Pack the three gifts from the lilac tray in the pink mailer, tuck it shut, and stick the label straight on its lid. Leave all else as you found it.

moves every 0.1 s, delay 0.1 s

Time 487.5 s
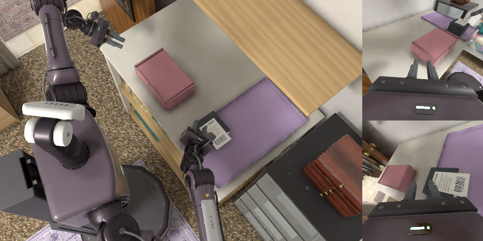C568 R518790365518554582580541456032e524746235 L436790459584552484481500402022e395696431

R522503476502513513500
R524509475502513512500
R525515474502512511500
R524519475502511511497
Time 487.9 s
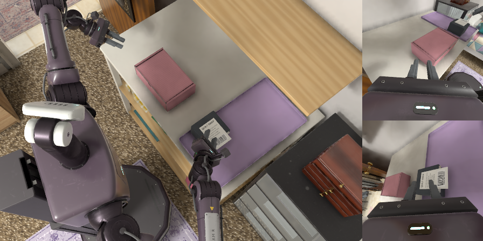C568 R528791355524555580560556443032e520744225 L436790459584552484481500402022e395696431

R520518479501509509500
R514515484501506506500
R507509491501503503500
hold
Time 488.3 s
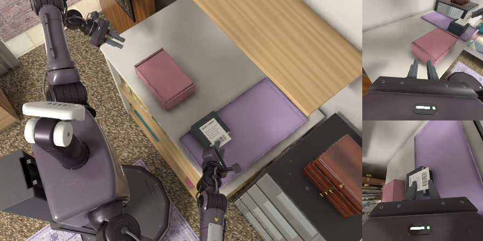C568 R536798347526557578546564438029e516744218 L436790459584552484481500402022e395696431

hold
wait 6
R499500499 L499501500
hold
hold
